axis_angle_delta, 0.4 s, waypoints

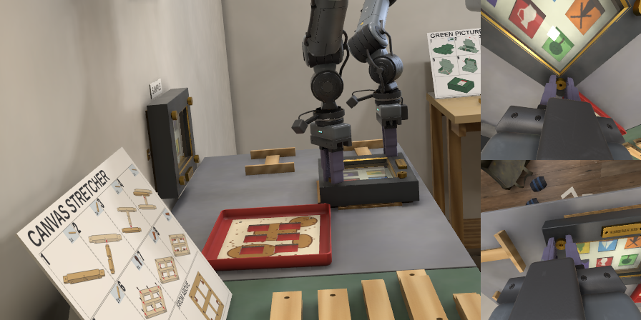R 253 -248 947, 0 0 -100, -4 100 0, 21. L 404 -26 948, 0 0 -100, -51 86 0, 20. Base. Camera 431 1523 1349, 11 -97 -22, -99 -9 -10

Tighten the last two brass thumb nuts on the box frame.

right position: 0.0 -0.1 0.0; rotation: 0.00 -0.01 -1.00 53.2; gripper: 0.0
left position: 0.0 0.0 0.0; rotation: 0.00 0.00 -1.00 53.3; gripper: 0.0
